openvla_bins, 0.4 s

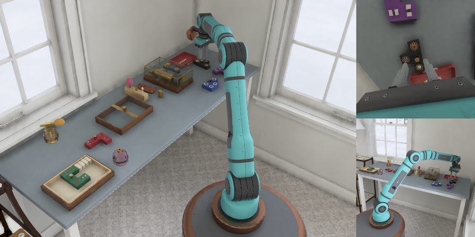R 150 -388 2342, -2 79 61, -68 44 -59, 40. Base. Camera 1956, 2 -79 -61

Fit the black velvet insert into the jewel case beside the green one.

127 129 127 128 128 128 92 128 128 128
